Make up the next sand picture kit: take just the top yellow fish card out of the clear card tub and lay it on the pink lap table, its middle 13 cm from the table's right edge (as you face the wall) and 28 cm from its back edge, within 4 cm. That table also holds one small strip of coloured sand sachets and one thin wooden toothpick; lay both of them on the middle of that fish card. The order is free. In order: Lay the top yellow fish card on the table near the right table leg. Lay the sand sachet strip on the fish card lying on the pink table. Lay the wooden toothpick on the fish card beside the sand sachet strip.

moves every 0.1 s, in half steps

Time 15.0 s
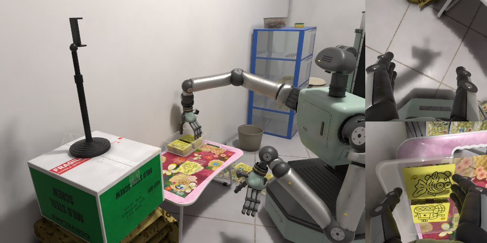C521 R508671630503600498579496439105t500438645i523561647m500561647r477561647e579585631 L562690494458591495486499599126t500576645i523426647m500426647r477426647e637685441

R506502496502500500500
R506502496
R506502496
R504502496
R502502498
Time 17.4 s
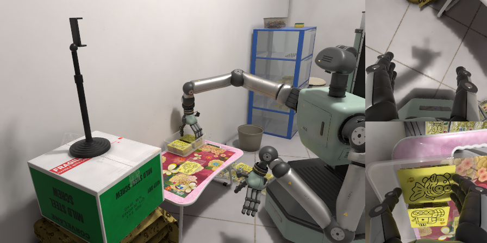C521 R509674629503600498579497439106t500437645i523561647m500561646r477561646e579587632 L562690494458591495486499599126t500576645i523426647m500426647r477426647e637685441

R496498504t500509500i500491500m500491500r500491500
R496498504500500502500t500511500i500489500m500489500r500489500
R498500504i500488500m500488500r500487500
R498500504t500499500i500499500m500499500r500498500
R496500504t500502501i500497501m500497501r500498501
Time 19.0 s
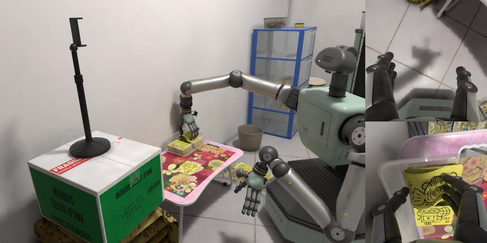C521 R506673632502600498579497439070t500454646i523542647m500542647r477542647e577587628 L562690494458591495486499599126t500576645i523426647m500426647r477426647e637685441

Rt500507499i500494499m500494499
Rt500505499i500495500r500496500
Rm500496500r500496500
Rt500503500
Rm500498500r500498500
Rt500502500i500499500m500500501r500499500
R500498500t500502500i500502500m500502500r500502500
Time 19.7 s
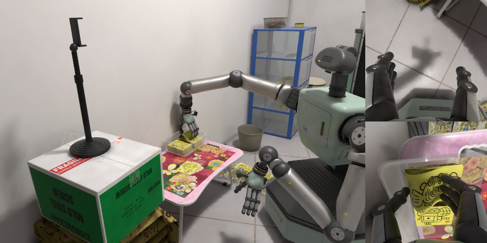C521 R506673632502600498579497439064t500456645i523538646m500538646r477538646e577587628 L562690494458591495486499599126t500576645i523426647m500426647r477426647e637685441

R500496500t500501500i500503500m500504500r500504500
R500496500i500503500
R500496500m500503500
hold
Rm500501500
R502496500
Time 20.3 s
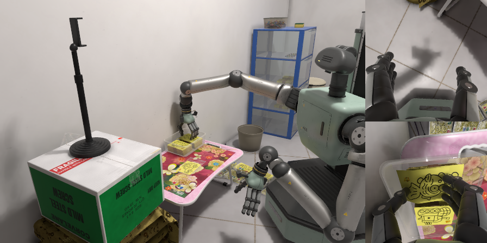C521 R506673632502600498579497439068t500456645i523541646m500542646r477541646e577587628 L562690494458591495486499599126t500576645i523426647m500426647r477426647e637685441

hold
R502496498506500504500
R502496498509500511500
R504494498509500513500
R504494498507500511500
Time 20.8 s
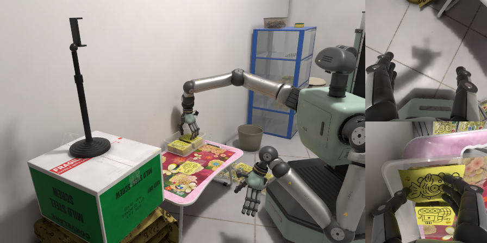C521 R506672632496600503579505439068t500456645i523542646m500542646r477542646e581586634 L562690494458591495486499599126t500576645i523426647m500426647r477426647e637685441

R502498498m500499500
R502500498502500502500
R502502496
R504500494r500500501
R507500490
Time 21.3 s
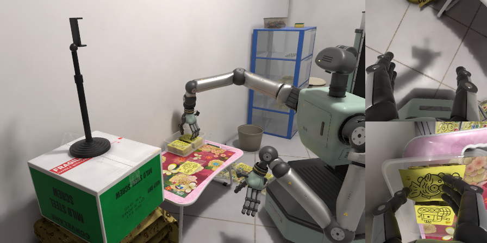C521 R506672631493600505579508439068t500456645i523541646m500541646r477541646e583586636 L562690494458591495486499599126t500576645i523426647m500426647r477426647e637685441

R507500486m500500501
R509500485
R509500485
R509500485r500502500
R509500485r500503500
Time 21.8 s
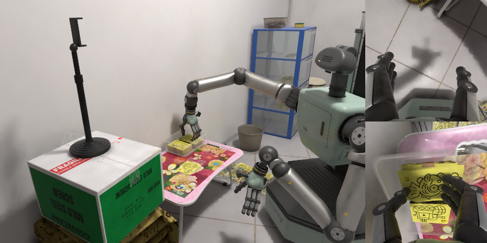C521 R508672627493600505579508439066t500456645i523541646m500540647r477540647e584585637 L562690494458591495486499599126t500576645i523426647m500426647r477426647e637685441

R507500486m500502500
R505500490
R504500494
Rm500503500
R502500498
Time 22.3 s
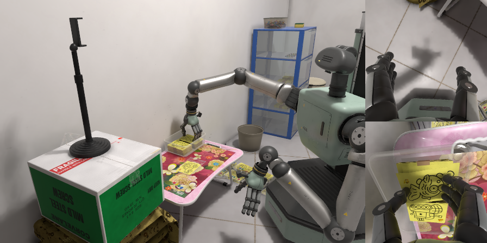C521 R509672625493600505579509439067t500456645i523542646m500540647r477541647e584585637 L562690494458591495486499599126t500576645i523426647m500426647r477426647e637685441

Rr500503500
R500496500t500498500i500502500m500505500r500505500
R502492500t500495500i500505500m500510500r500509500
R502490498500502500500t500491500i500509500m500512500r500511500
R500488498500516500500t500489500i500511500m500510500r500509500
R496488502498530500500t500490500i500510500m500507500r500507500
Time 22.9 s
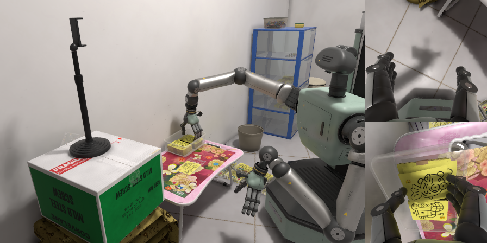C521 R509670625494600505574508433088t500448645i523551647m500553647r477553647e584585637 L562690494458591495486499599126t500576645i523426647m500426647r477426647e637685441

R494488504498534500500i500506500r500503500
R492488503498534500500
R490488503498534500500e487492481
R490488505498534500500e485488479
R487490507498534500500e485494479
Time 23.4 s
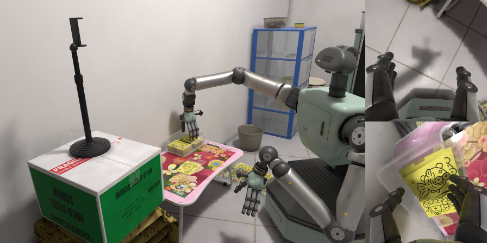C521 R506667627496600504548506412095t500443645i523555647m500555647r477555647e581584633 L562690494458591495486499599126t500576645i523426647m500426647r477426647e637685441

R487496507498536500500
R490498503498534500500
R494496502498534500500
R498498502500534500500
R500498500500534500500e495500492
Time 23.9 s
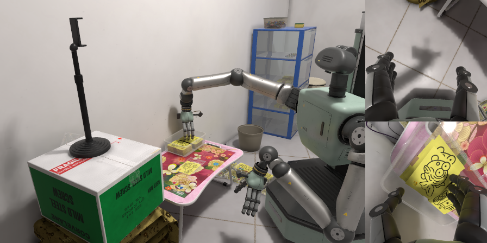C521 R504668628498600504519504402095t500443645i523555647m500555647r477555647e578585629 L562690494458591495486499599126t500576645i523426647m500426647r477426647e636685441

R502498500498536500500
R502496500498534500500
R502498500498534500500
R500498498498534500500e496500494
R500498500498536500500
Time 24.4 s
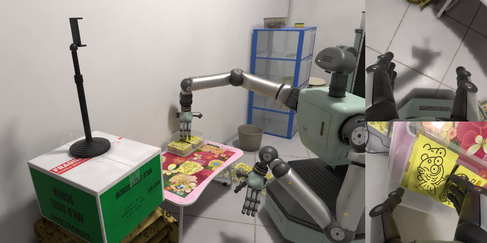C521 R504668628499600502486502401095t500443645i523555647m500555647r477555647e577585628 L562690494458591495486499599126t500576645i523426647m500426647r477426647e636685441

R500496500498536500500e497494492
R502498500498534500500
R502496498498534500500
R502498500498534500500
R500498500498530500500
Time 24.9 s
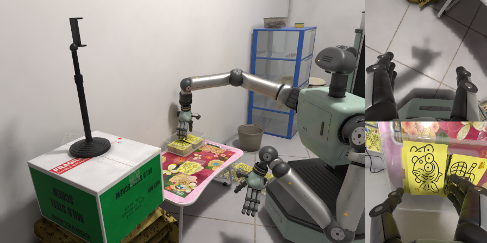C521 R504668628500600500452500413095t500443645i523555647m500555647r477555647e577585628 L562690494458591495486499599126t500576645i523426647m500426647r477426647e637685441

R500496498498518500500
hold
R502498500
hold
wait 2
R502500498
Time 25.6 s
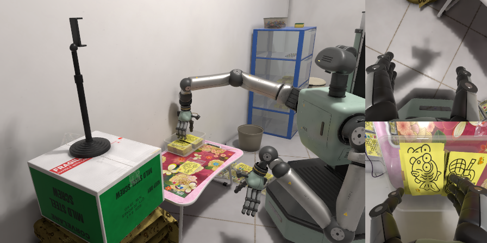C521 R504668628500600499447499415095t500443645i523555647m500555647r477555647e577586628 L562690494458591495486499599126t500576645i523426647m500426647r477426647e637685441

R504504496
R504506496
R504508498502500502500
R504508498
R506508498
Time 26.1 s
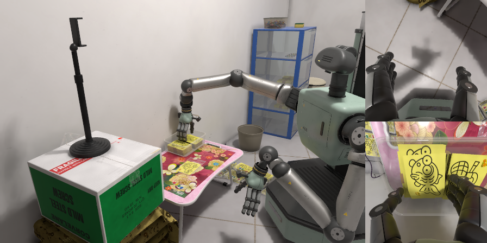C521 R505670627499600500447499415095t500443645i523555647m500555647r477555647e578587630 L562690494458591495486499599126t500576645i523426647m500426647r477426647e637685441

R504506498
R502506498
R500506498
R500504500
R502502500
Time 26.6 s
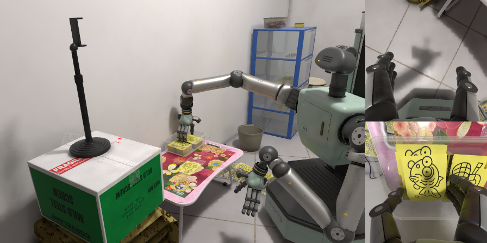C521 R505673627499600500447499415095t500443645i523555647m500555647r477555647e578588630 L562690494458591495486499599126t500576645i523426647m500426647r477426647e637685441

hold
R502502500
hold
R500502500
R500498498
hold
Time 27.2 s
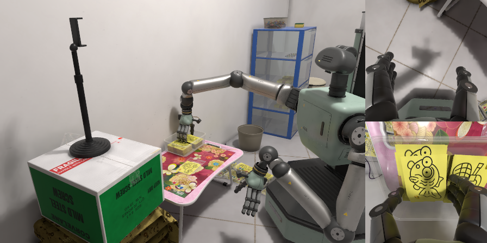C521 R505673627499600499447499415095t500443645i523555647m500556647r477555647e578588631 L562690494458591495486499599126t500576645i523426647m500426647r477426647e637685441

R502498500
hold
hold
Rm500500499
hold
R502496498r500501500
hold
R500496500m500500501
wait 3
Rt500503500i500497500m500497500r500497500
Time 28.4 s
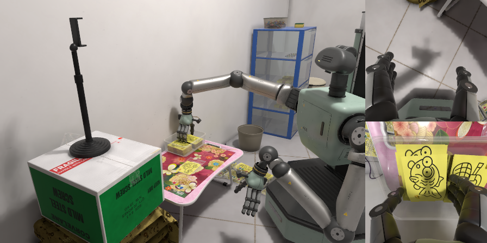C521 R505673627499600500447499415095t500443645i523555647m500556647r477556647e578588630 L562690494458591495486499599126t500576645i523426647m500426647r477426647e637685441

Rt500505500i500495500m500496500r500495500
hold
Ri500495500m500496500r500495500
Rt500502500i500495500m500496500r500495500
Rt500502500m500496500
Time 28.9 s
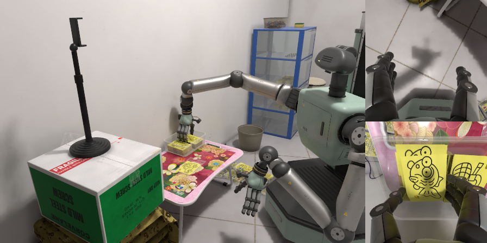C521 R505673627499600500447499415085t500447645i523549647m500549647r477548647e578588630 L562690494458591495486499599126t500576645i523426647m500426647r477426647e637685441

Rt500503500m500496500
Rt500504500
Rt500503500i500498500m500499500
Rt500504500i500497500m500498500r500497500
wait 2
R502494498
R502492498
R500486500
R500482500
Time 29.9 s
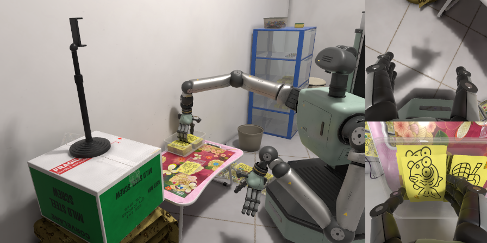C521 R505672627499600500447499415084t500447645i523549646m500549647r477548647e578587630 L562690494458591495486499599126t500576645i523426647m500426647r477426647e637685441

R502478498i500497500e499482492
R502474498e499476490
R500474500
R502478500
R502486500
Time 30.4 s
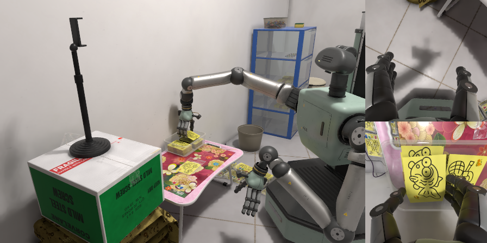C521 R505666627499600500447499415084t500447645i523549646m500549647r477548647e579583629 L562690494458591495486499599126t500576645i523426647m500426647r477426647e636685441

hold
hold
R507482492500502500500
R515466485
R534464472500502500500e525470518
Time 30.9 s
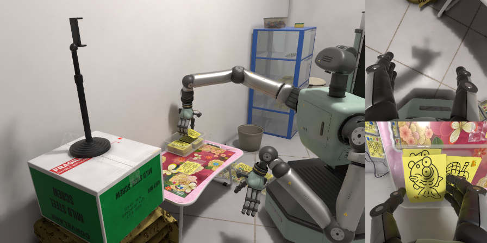C521 R506663626499600500446499416084t500447645i523549646m500549647r477548647e580581630 L562690494458591495486499599126t500576645i523426647m500426647r477426647e636685441

R549472459500502500500e536464526
R562484448500502500500e540472533
R568498444e538490537
R572504441500502500500e532502534
R572506439e528508530
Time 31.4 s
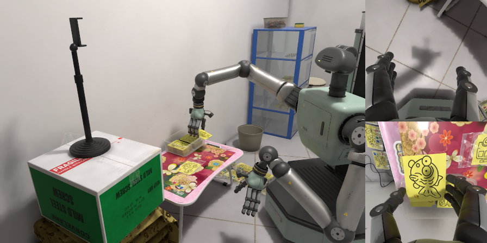C521 R523659612499600500445499417084t500447645i523549646m500549647r477548647e591576640 L562690494458591495486499599126t500576645i523426647m500426647r477426647e637685441

R568508440498502498500e521508521
R566516444498504498500
R557534450
R547554461
R532564474500502500500
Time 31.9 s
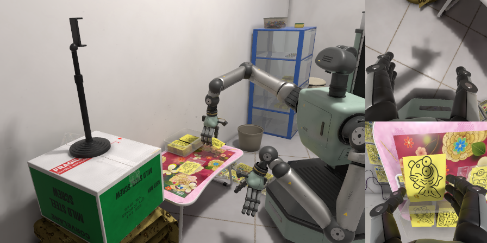C521 R539666599499600500443499418084t500447645i523549646m500549647r477548647e594580645 L562690494458591495486499599126t500576645i523426647m500426647r477426647e637685441

R519562483500502500500
R513548491
R508534495498502500500
R504522496
R502516498
